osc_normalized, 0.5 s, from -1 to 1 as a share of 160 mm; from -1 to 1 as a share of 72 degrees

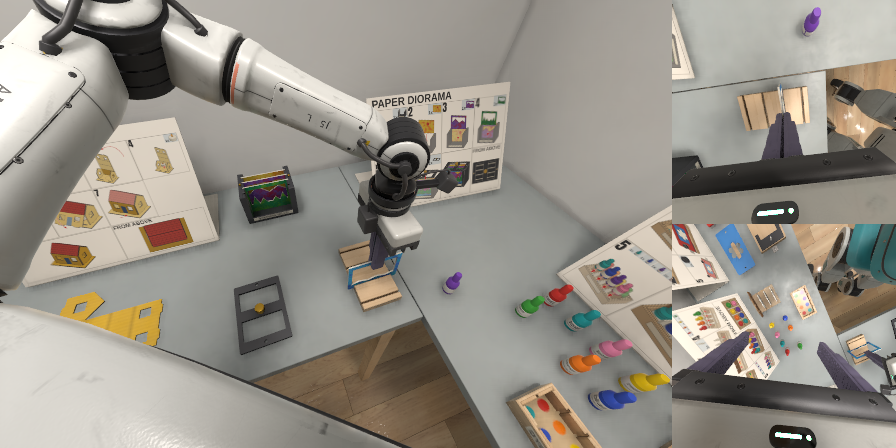R 317 -397 396, 0 0 -100, 0 100 0, 128. L 429 30 93, 0 0 -100, -80 -60 0, 2. Base. Head 18 49. Camera 144 24 526, 62 20 -76, 31 -95 0

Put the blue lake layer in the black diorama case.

[0.000, 0.000, 0.000, 0.000, 0.000, 0.000, -1.00, 0.000, 0.002, 0.307, 0.000, 0.000, 0.000, 0.99, 0.000, 0.000, 0.000, 0.000, 0.000]
